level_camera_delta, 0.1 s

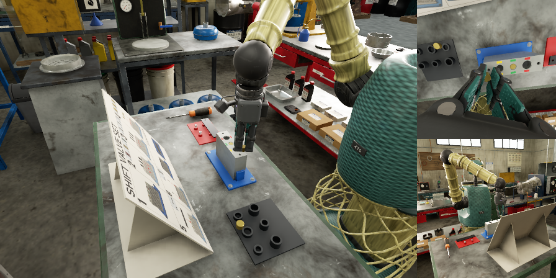R 101 413 548, 0 100 -1, 5 1 100, 13. Camera 554, 0 59 81, 100 -1 0

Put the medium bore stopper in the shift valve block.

R486505524501500500497
